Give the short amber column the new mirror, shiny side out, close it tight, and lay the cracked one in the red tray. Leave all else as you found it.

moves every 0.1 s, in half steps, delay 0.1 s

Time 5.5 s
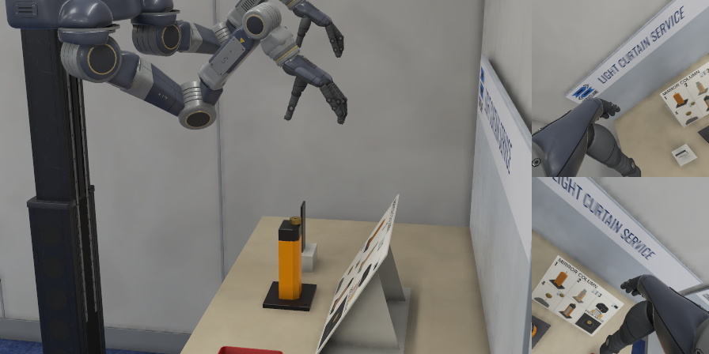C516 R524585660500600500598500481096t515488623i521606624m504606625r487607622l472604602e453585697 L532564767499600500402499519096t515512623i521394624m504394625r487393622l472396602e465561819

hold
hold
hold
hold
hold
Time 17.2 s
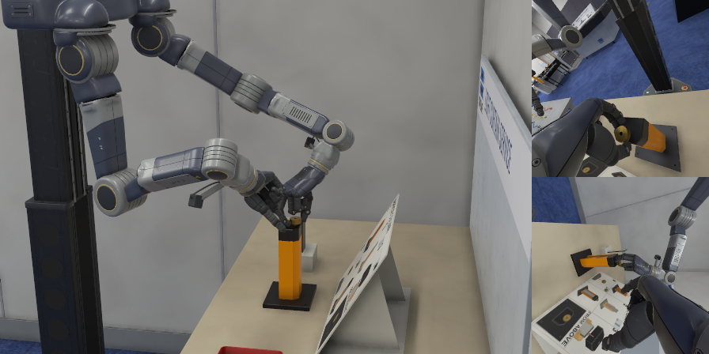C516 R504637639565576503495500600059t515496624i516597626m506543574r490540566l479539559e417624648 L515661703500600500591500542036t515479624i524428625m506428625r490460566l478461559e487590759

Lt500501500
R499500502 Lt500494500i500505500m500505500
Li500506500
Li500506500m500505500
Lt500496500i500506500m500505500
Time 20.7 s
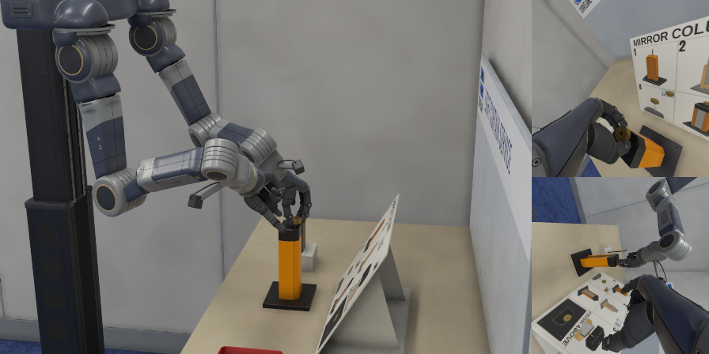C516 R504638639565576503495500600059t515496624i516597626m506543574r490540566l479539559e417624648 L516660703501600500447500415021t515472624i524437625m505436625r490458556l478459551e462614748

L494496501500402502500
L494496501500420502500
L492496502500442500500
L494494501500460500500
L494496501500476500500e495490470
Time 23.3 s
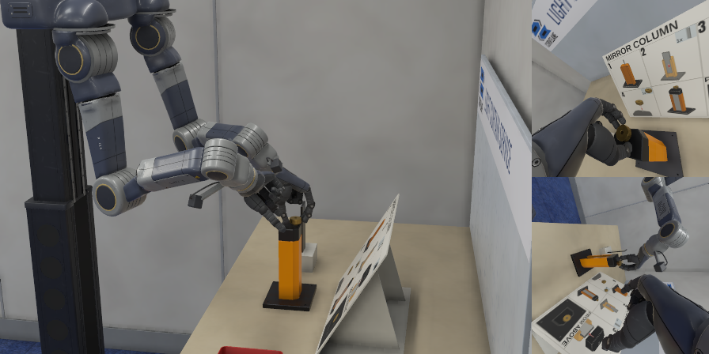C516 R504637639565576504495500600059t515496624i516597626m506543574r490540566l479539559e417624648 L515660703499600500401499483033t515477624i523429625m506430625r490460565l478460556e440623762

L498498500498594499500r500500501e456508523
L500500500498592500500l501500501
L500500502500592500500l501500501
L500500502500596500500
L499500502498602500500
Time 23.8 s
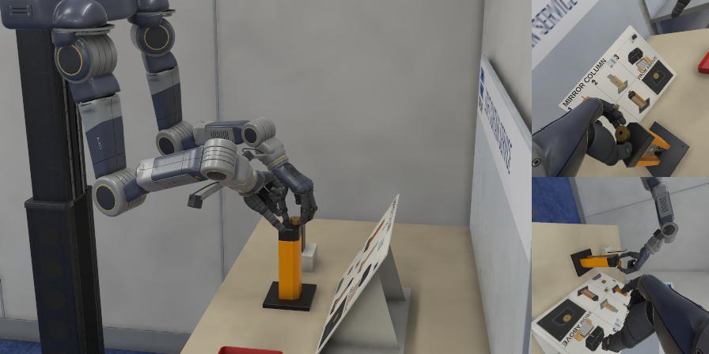C516 R504637639565576504495500600059t515496624i516597626m506543574r490540566l479539559e417624648 L515660703500600501419499559032t515477624i523430625m506430625r490460566l479460558e435624766

L499500502499606502500l500501501
L499500502499606502500
L499498502499606502500
L499496502499606502500e614432496
L500496500499606502500
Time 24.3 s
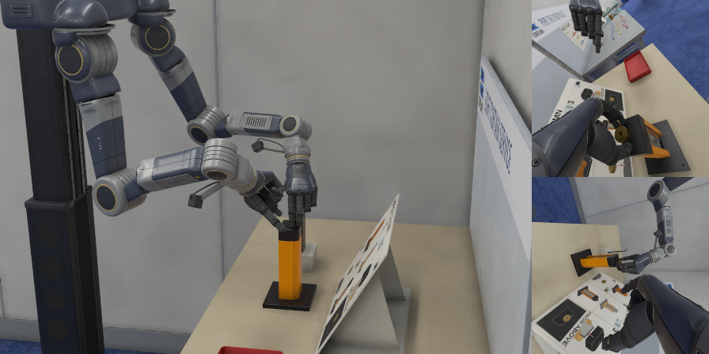C516 R504637639565576503495500600059t515496624i516597626m506543574r490540566l479539559e417624648 L515660703501600501514499599032t515477624i523430625m506430625r490460566l479461560e464610774

L500496500499606502500
L498496499499596502500
L498494499498576500500
L498496499500556500500e540456453
L498498500500538500500
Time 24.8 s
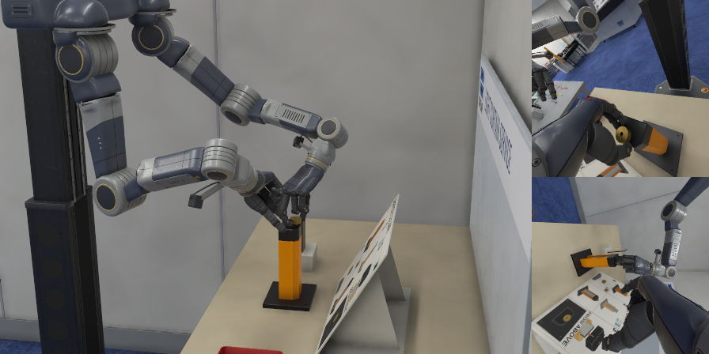C516 R504638639565576503495500600059t515496624i516597626m506543574r490540566l479539559e416624648 L515660703500600500581500559032t515477624i523430625m506430625r490460566l479461560e481598762

L499498502500522500500
L497498503
hold
hold
Lt500495500i500504500m500505500
hold
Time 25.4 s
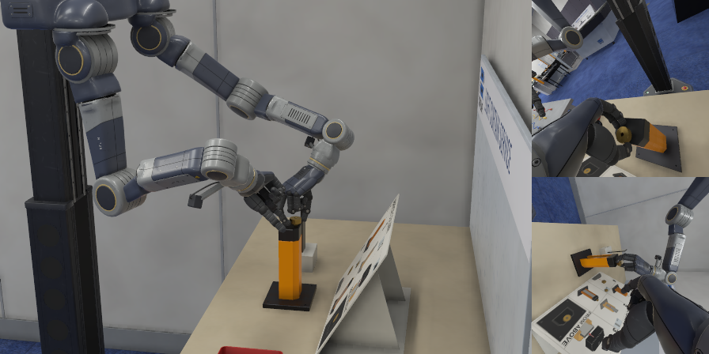C516 R504637639565576503495500600059t515496624i516597626m506543574r490540566l479539559e417624648 L515660703500600500591500542032t515477624i523430625m506430625r490460566l479461560e484593758

Lt500498500m500505500
Lt500501500i500504501m500505500
Lm500505500
Li500505500m500501500
Lt500496499i500502499m500502499
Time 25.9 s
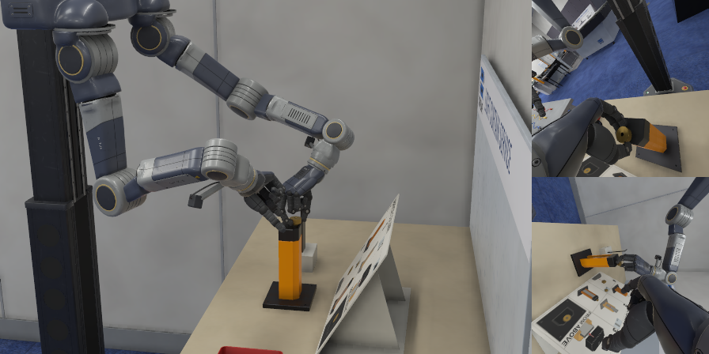C516 R504637639565576503495500600059t515496624i516597626m506543574r490540566l479539559e417624648 L515660703500600500591500542026t515477625i524435626m506436626r490460566l479461560e484593758

Lt501488497i500504498m500504498r500500499l500499499
Lt501485496i499505498m500506497r500500497l501500497
Lt501486497i499506498
L498498500500494500500m500506498r500500497l501499497
L496498501500478500500t501488498r500500497l501499497
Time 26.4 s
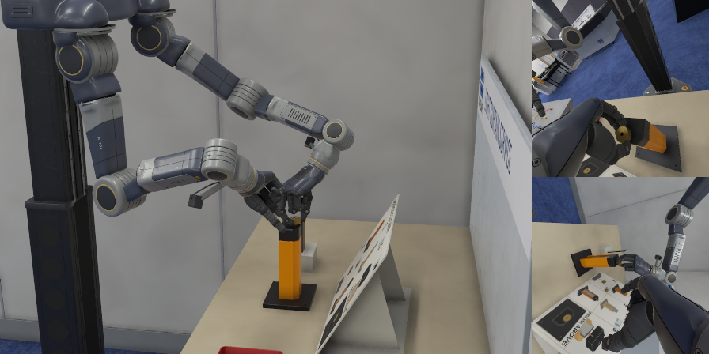C516 R504637639565576503495500600059t515496624i516597626m506543574r490540566l479539559e417624648 L515660703500600500591500542023t515474624i524436625m506437625r490460563l479461557e484593758

L496498501500454500500
L497498503500426500500r500500497l500500498
L497500503500406500500e436554574
L497500503500396498500t502486496i499507498m500507497r500499497l500500498
L497500503500394500500t503484496m500508497l500499498
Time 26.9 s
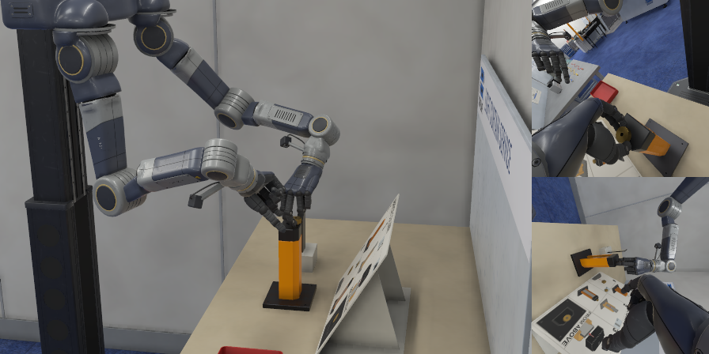C516 R504637639565576504495500600059t515496624i516597626m506543574r490540566l479539559e417624648 L515660703500600500540500592023t514474624i524437625m506436626r490460559l479460553e470606774

L497500503500394500500t504483495i499508498m499510496r500499498
L496500501502394500500r500499498l500499499
L496500501502392500500i498509498l500499499
L494500501500394500500t503484496i498509497r499499499
L494500501500396500500
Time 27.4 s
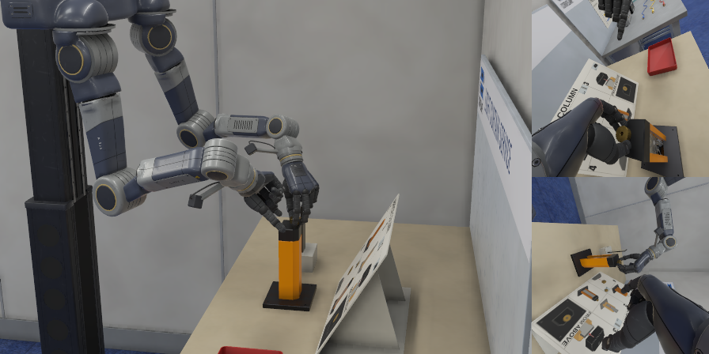C516 R504637639565576504495500600059t515496624i516597626m506543574r490540566l479539559e417624648 L516660703499600500452500588022t515473624i524436626m506436626r490458556l478459551e448619775

L496500499502398500500
L496500499504398499500e464514447
L494500501502398500500e487506450
L492500502502400500500
L494500500504402499500
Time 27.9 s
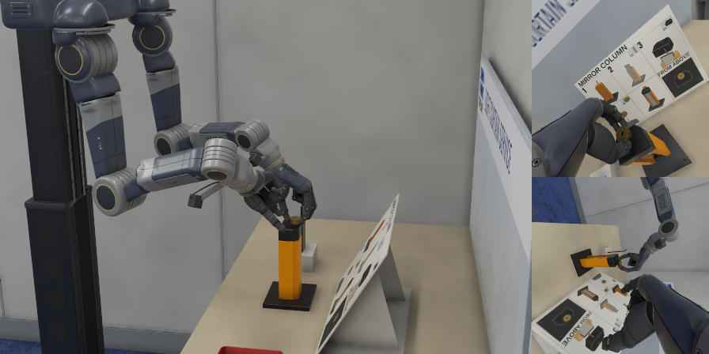C516 R504637639565576503495500600059t515496624i516597626m506543574r490540566l479539559e417624648 L516660703499600499401500511022t516473624i524436625m505436626r490458556l478458551e434624762

L494500500504400499500
L494500501502396501500
L496500501502392501500
L496498499502392501500
L496498499500394500500t499484495r500499499
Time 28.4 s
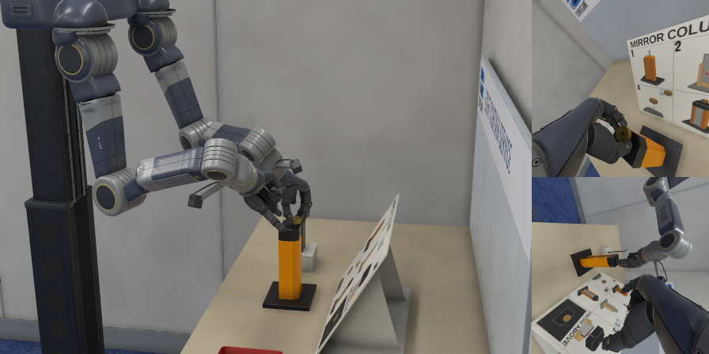C516 R504637639565576503495500600059t515496624i516597626m506543574r490540566l479539559e417624648 L516660703500600500443500418022t517473624i524436625m505437625r490458556l478458551e456617745

L496498499500398500500
L496498499500416500500
L496498499500436500500
L496498499500456500500
L496498499498474500500
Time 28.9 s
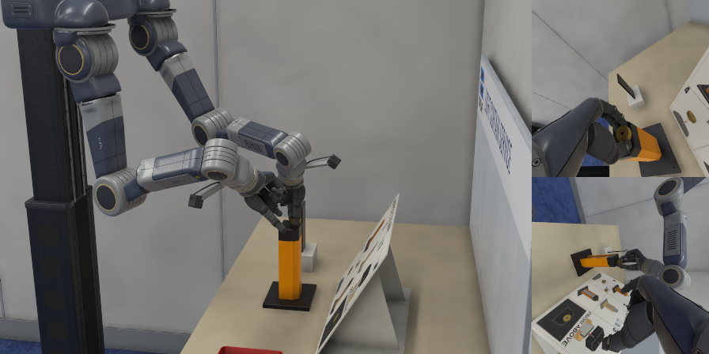C516 R504637639565576503495500600059t515496624i516597626m506543574r490540566l479539559e416624648 L516660703500600501512501401022t516473624i524436625m505437625r490457556l478458551e464607730

L496498499498488500500
hold
hold
L496498501500500500500
Lt499485496i498510497
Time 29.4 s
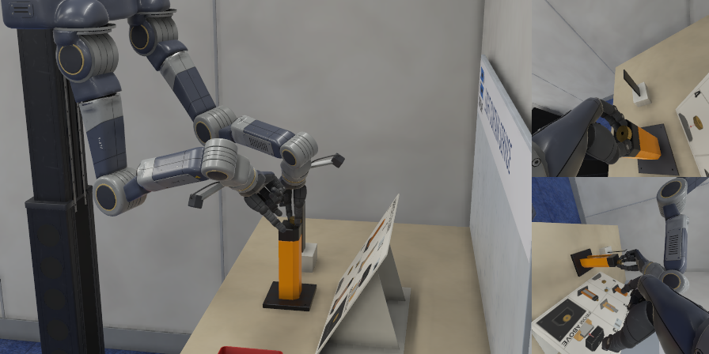C516 R504637639565576503495500600059t515496624i516597626m506543574r490540566l479539559e416624648 L516660703500600501518501402022t516473624i524436625m506437625r490457556l478458551e465606729

hold
hold
L496498499498504500500t499487497i499509498m500508497
L496498499498508500500t499494499i499504499m500503499
L496498499500520500500t500501500i500499500m500499500
L496500499500534498500t500502500i500498500m500498500
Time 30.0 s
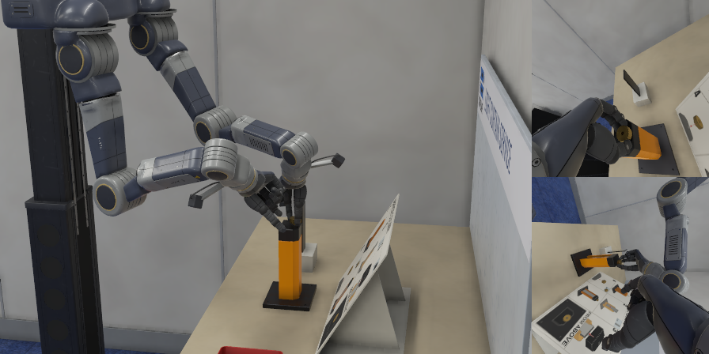C516 R504637639565576503495500600059t515496624i516597626m506543574r490540566l479539559e416624648 L515660703499600500516500401022t517473624i524435626m506437626r490457556l478458551e464606729

L498500500498564499500t499503500i500497500m500497500
L500500502498594500500t500504500i500498500m500497500
L500500502500606500500t500502500m500497500
L500500502500606498500i499499499
L499500502500606498500
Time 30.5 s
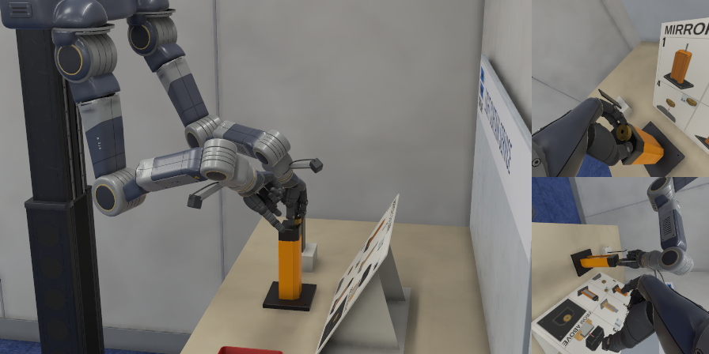C516 R504637639565576504495499600059t515496624i516597626m506543574r490540566l479539559e416624648 L515660703499600500452500412031t516477624i524431626m506432626r490457556l478458551e457615742

L497498503500606500500i500499500m500498500r500501501l500501501
L496498501500606500500t499500500r500501502
L498500500500606500500r500502506l501502505
L498500500500600498500m501499500r500501504l501501504
L500498502498594499500e464504530
